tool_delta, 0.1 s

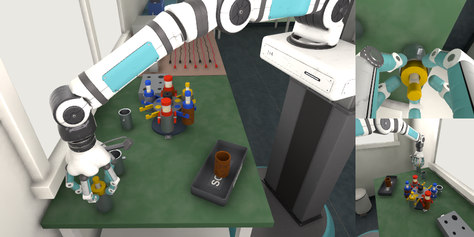R -224 529 435, 1 100 0, -58 1 -81, 44, tips 0 -31 146, 29 -9 146, 17 24 146, -17 24 146, -28 -9 146. Base. Camera 615, -2 59 81, 100 3 0

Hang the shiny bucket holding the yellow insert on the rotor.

R500500500500500500513t500495500i506497500m504506500r496505500l493498500 B500500500
